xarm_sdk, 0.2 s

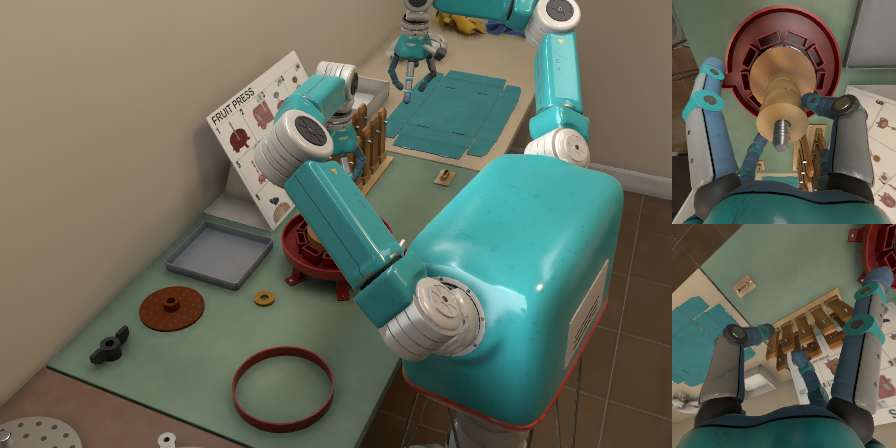R 440 -382 1069, 0 0 -100, 92 40 0, 32, tips 0 -23 123, 92 0 112, 0 23 123, -96 0 108. L 424 -56 994, 0 -1 -100, 58 81 -1, 56, tips 0 34 123, 78 0 120, 0 -36 123, -78 0 121. Base. Camera -257 950 1760, 45 -67 -59, -83 -56 0
right.set_servo_cartesian([440.2, -382.5, 1069.4, 179.9, 0.0, 113.3])
right.set_gripper_position(214)
right.move_thumb(0.0, -22.5, 123.3)
right.move_index(92.2, 0.0, 112.0)
right.move_middle(0.0, 22.6, 122.9)
right.move_ring(-96.2, 0.0, 108.2)
left.set_servo_cartesian([423.8, -55.9, 993.8, -179.7, 0.1, 144.6])
left.set_gripper_position(377)
left.move_thumb(0.0, 33.6, 122.6)
left.move_index(77.8, 0.0, 120.4)
left.move_middle(0.0, -35.8, 123.2)
left.move_ring(-78.1, 0.0, 121.0)
base.move(0.0, 0.0, 0.0)

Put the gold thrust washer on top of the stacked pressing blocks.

right.set_gripper_position(215)
right.move_thumb(0.0, -23.1, 123.2)
right.move_index(96.1, 0.0, 108.1)
right.move_middle(0.0, 22.6, 123.6)
right.move_ring(-96.3, 0.0, 108.1)
left.set_servo_cartesian([424.0, -55.5, 1020.4, -179.7, 0.1, 144.6])
left.set_gripper_position(426)
left.move_thumb(0.0, 37.3, 122.5)
left.move_index(91.2, 0.0, 112.4)
left.move_middle(0.0, -38.9, 123.1)
left.move_ring(-89.8, 0.0, 113.8)
